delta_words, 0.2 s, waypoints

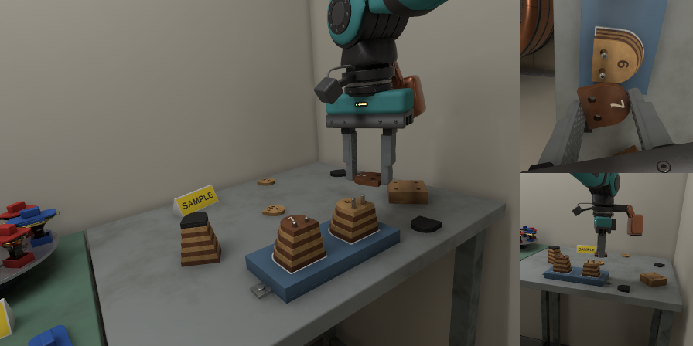R 150 151 459, 0 100 1, -77 -1 63, 43. Camera 263, -3 28 96, 99 11 0

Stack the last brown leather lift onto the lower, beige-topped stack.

R left 26 down 2 near 10 cw 16 close 11
